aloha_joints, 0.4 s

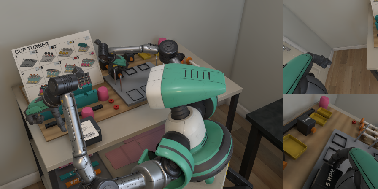R joints 136 45 -120 75 -100 112 -31, 606 -426 72, 21 -14 -97, -59 -81 -1, 72, tips 16 3 125, 24 90 125, 6 90 125, -10 40 63, -21 40 56. L joints 147 62 -66 88 90 -116 26, 459 347 368, 0 0 -100, -100 0 0, 96, tips 15 12 123, 24 -105 124, 6 -106 125, -10 -40 66, -21 -39 59. Torso joints 112. Base. Camera -115 932 1064, 31 -73 -61, -92 -38 -1
[2.566, 1.078, -1.149, 1.532, 1.568, -2.019, 0.457, 1.00, 0.015, 0.012, 0.123, 0.024, -0.105, 0.124, 0.006, -0.106, 0.125, -0.010, -0.040, 0.066, -0.021, -0.039, 0.059, 2.381, 0.793, -2.088, 1.302, -1.743, 1.950, -0.533, 0.75, 0.016, 0.003, 0.125, 0.024, 0.090, 0.125, 0.006, 0.090, 0.125, -0.010, 0.040, 0.063, -0.021, 0.040, 0.056, 0.112, 0.000, 0.000, 0.000]

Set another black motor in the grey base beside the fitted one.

[2.566, 1.079, -1.149, 1.533, 1.568, -2.019, 0.457, 1.00, 0.015, 0.012, 0.123, 0.024, -0.105, 0.124, 0.006, -0.106, 0.125, -0.010, -0.040, 0.066, -0.022, -0.039, 0.059, 2.408, 0.781, -2.078, 1.278, -1.742, 1.979, -0.563, 0.75, 0.016, 0.003, 0.125, 0.024, 0.090, 0.125, 0.006, 0.090, 0.125, -0.010, 0.040, 0.066, -0.022, 0.039, 0.060, 0.112, 0.000, 0.000, 0.000]
